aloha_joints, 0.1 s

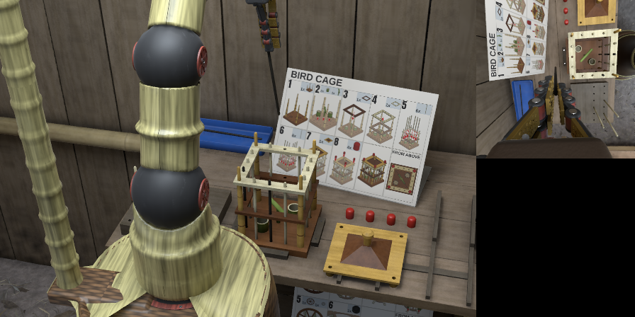R joints 2 17 16 83 -7 61 97, 665 -50 468, 6 -11 -99, -99 9 -8, 5. Torso joints 373. Base. Camera -889 -359 1261, 79 20 -58, 22 -97 -4
[0.032, 0.294, 0.273, 1.442, -0.127, 1.063, 1.693, 0.04, 0.373, 0.000, 0.000, 0.000]

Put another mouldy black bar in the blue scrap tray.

[-0.061, 0.356, 0.270, 1.376, -0.230, 1.036, 1.854, 0.00, 0.372, 0.000, 0.000, 0.000]
